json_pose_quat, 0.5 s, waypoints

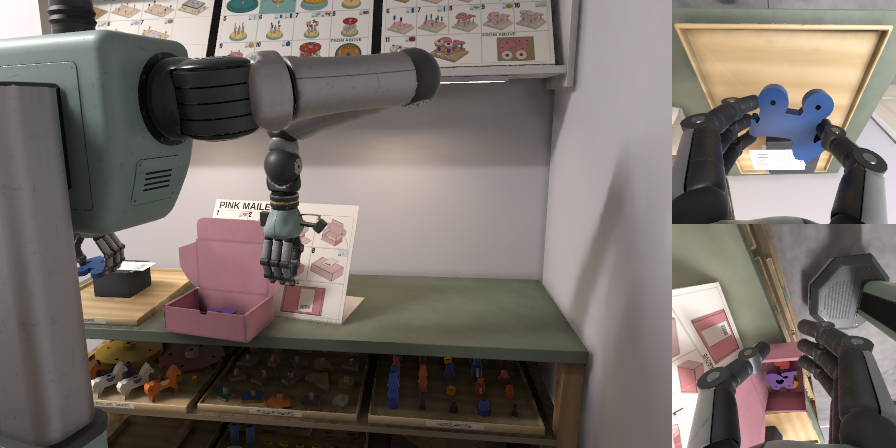R 397 -161 166, 7 3 -100, -100 2 -7, 30, tips 0 -25 145, 23 23 147, 0 23 147, -23 23 147. L 413 394 128, 15 7 -99, -17 99 4, 69, tips 0 44 145, 23 -34 146, 0 -42 147, -23 -39 147. Base. Camera -587 -683 508, 90 37 -21, 38 -93 -2
{"right": {"position": [0.397, -0.161, 0.166], "rotation": [0.037, -0.701, 0.712, -0.012], "gripper": 0.030, "thumb": [0.000, -0.025, 0.145], "index": [0.023, 0.023, 0.147], "middle": [0.000, 0.023, 0.147], "ring": [-0.023, 0.023, 0.147]}, "left": {"position": [0.413, 0.394, 0.128], "rotation": [0.080, -0.082, 0.993, 0.027], "gripper": 0.069, "thumb": [0.000, 0.044, 0.145], "index": [0.023, -0.034, 0.146], "middle": [0.000, -0.042, 0.147], "ring": [-0.023, -0.039, 0.147]}, "base": [0.000, 0.000, 0.000]}

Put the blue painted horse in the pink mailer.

{"right": {"position": [0.398, -0.160, 0.166], "thumb": [0.000, -0.025, 0.146], "index": [0.023, 0.024, 0.147]}, "left": {"position": [0.406, 0.208, 0.126], "rotation": [0.043, -0.022, 0.999, -0.002], "gripper": 0.054, "thumb": [0.000, 0.012, 0.138], "index": [0.023, -0.020, 0.143], "middle": [0.000, -0.018, 0.142], "ring": [-0.023, -0.019, 0.143]}}
